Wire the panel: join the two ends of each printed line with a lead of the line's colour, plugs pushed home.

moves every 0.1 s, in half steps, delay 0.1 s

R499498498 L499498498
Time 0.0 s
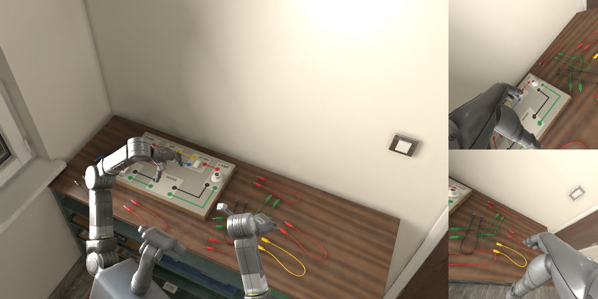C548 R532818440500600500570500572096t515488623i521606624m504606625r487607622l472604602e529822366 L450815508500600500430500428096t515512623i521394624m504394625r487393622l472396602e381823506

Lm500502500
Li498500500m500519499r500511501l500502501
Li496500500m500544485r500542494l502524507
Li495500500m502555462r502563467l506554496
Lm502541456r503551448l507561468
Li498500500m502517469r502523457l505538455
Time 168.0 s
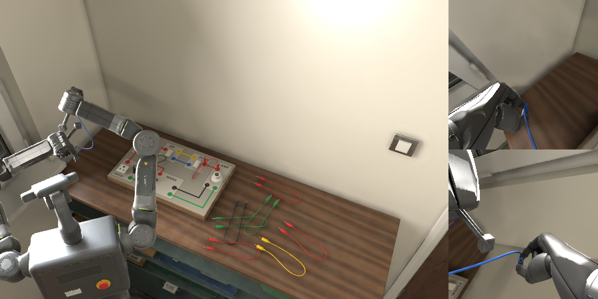C548 R363787570539575553418501558001t515536624i516558625m507545563r490543556l478541551e433777509 L338846555531594516577486438000t515463624i516440625m507455563r490457556l478458551e281805481

R519522493477528521500 L487458469512492496500
R518524496477528521500 L487458469512494496500
R518524496478528522500 L487458469512494496500
R514526497479528524500e508508507 L487460469512494496500
R513526498479528524500 L487460469512492496500e482472469
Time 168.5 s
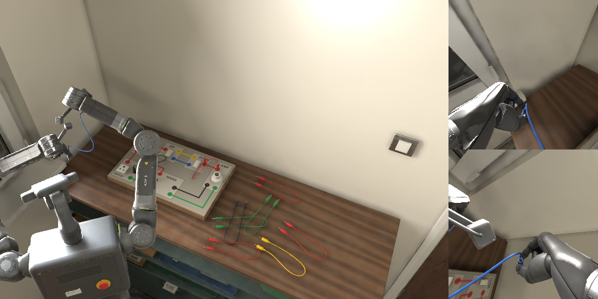C548 R367793568534590529434500575001t515536624i516558625m507545563r490543556l478541551e435779511 L335836548532591527580489441000t515463624i516440625m507455563r490457556l478458551e275802475

R513528498479528526500 L486460467512492496500e483468466
R513528500482530527500 L486460467511492499500
R511528499485528528500 L484460468511494499500
R510530502485528528500 L486462467513494498500
R509530500485528528500 L484462468512494496500
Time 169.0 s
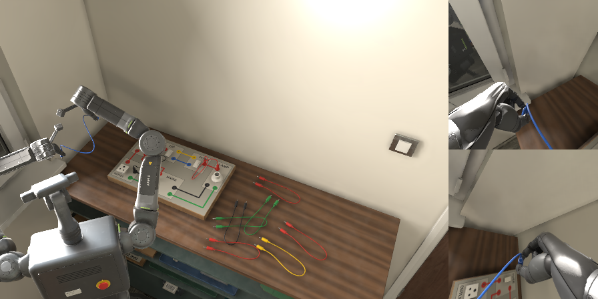C548 R369801568517598509453500588001t515536624i516558625m507545563r490543556l478541551e440782513 L332827542532587538583493445000t515463624i516440625m507455563r490457556l478458551e271796467

R509532500486528530500 L484464468512492496500
R506532499488528530500 L484464468510494497500
R507530501491528531500 L484468468511494499500
R507530501491528531500 L484470468511494499500
R504530500493528530500 L483474471511494499500
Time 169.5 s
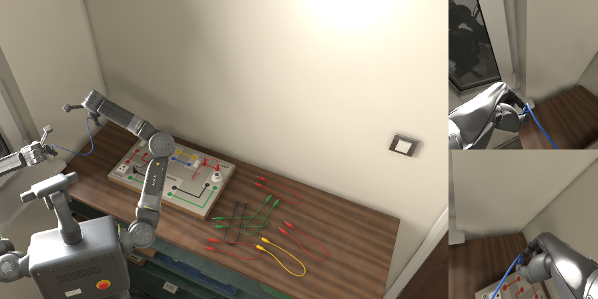C548 R369809568493600498475501597001t515536624i516558625m507545563r490543556l478541551e448788516 L327819535532582547586496449000t515463624i516440625m507455563r490457556l478458551e266794461

R504526500495522525500e530514501 L487478475
R502514499496514515500e517506498 L493488486
L499494494502500499500
R499498498500500500500
hold
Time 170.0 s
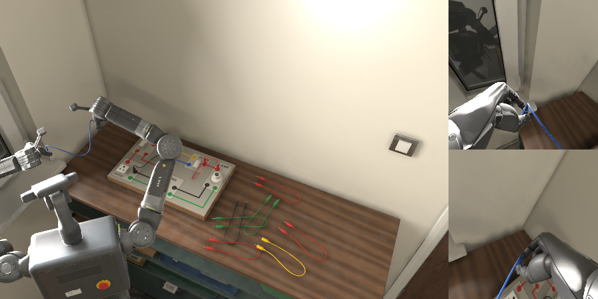C548 R369813568478598496488501599001t515536624i516558625m507545563r490543556l478541551e452790515 L325816531531580552587497451000t515463624i516440625m507455563r490457556l478458551e265794458

hold
hold
hold
L504498498
hold
hold
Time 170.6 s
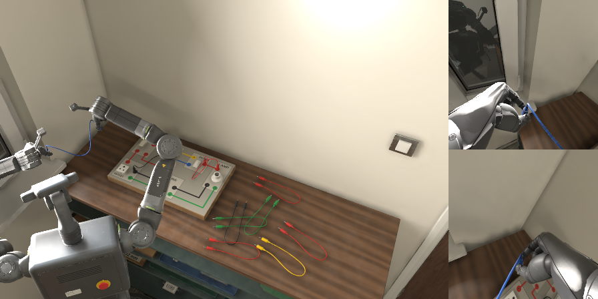C548 R369813568479598496487501599001t515536624i516558625m507545563r490543556l478541551e452790515 L326816531532580552587497451000t515463624i516440625m507455563r490457556l478458551e265794458

hold
B500500499
B499498493
B497496481
B495492466
B493489452
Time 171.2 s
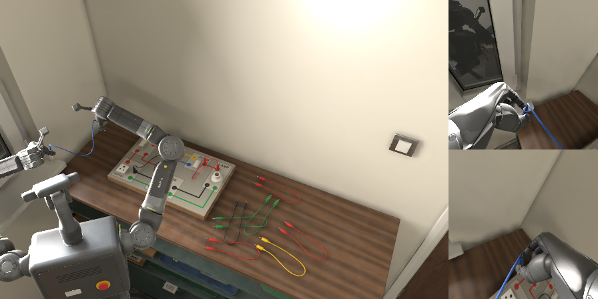C548 R378813568479598497492501600001t515536624i516558625m507545563r490543556l478541551e459790511 L332816534534579550585497447000t515463624i516440625m507455563r490457556l478458551e269794463

B491487441
B489485433
B488484426
L498498496 B488482421
B488483420
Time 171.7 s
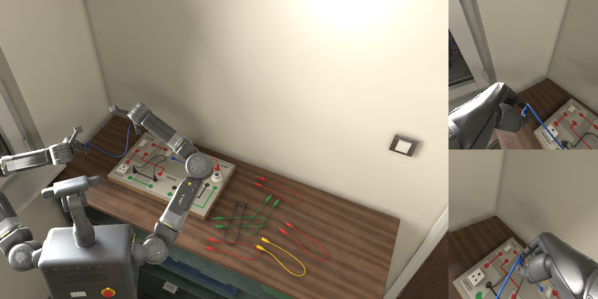C548 R423813561479598502516501599001t515536624i516558625m507545563r490543556l478541551e488790487 L371816538545580541570497428000t515463624i516440625m507455563r490457556l478458551e292794486

B488483422
B488484426
B490485433
B492487443
Rt501513496 B493490455
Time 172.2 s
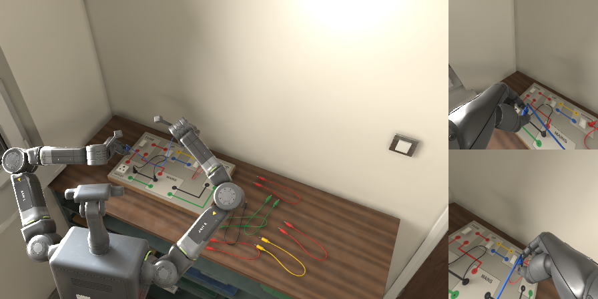C548 R467813542480598508540501592001t515536624i516558625m507545563r490543556l478541551e511790455 L411816533554580528549498413000t515463624i516440625m507455563r490457556l478458551e320794502

B495493468
B497496482
hold
hold
hold
